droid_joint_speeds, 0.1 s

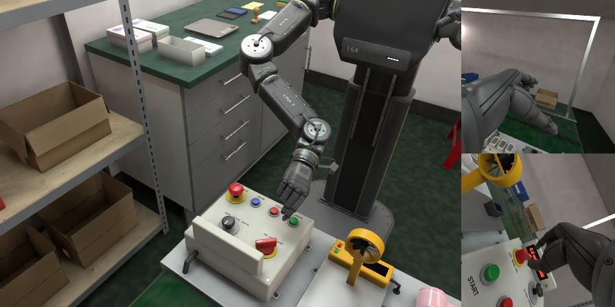R joints 73 13 -103 80 0 -58 74, 651 23 894, 57 -17 -80, 77 45 45, 12, tips 12 21 104, 13 57 105, 6 35 59, -8 34 52, -18 33 47. L joints -9 121 34 129 47 -45 141, 518 207 1323, 69 -55 -46, -72 -59 -37, 81, tips 13 10 103, 18 -89 104, 3 -89 105, -11 -90 102, -24 -88 86. Torso joints 729. Camera 1158 242 1500, -63 -46 -63, -59 81 0

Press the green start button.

[-0.27, -0.03, -0.09, -0.05, -0.51, -0.12, 0.29, 0.84, 0.000, 0.000, 0.000, 0.000, 0.000, 0.000, 0.000, -0.003, 0.011, 0.000, 0.000, 0.000, 0.000, 0.000, 0.000, 0.00, 0.00, 0.00, 0.00, 0.00, 0.00, 0.00, 0.00, 0.000, 0.000, 0.000, 0.000, 0.000, 0.000, 0.000, 0.000, 0.000, 0.000, 0.000, 0.000, 0.000, 0.000, 0.000, 0.000]
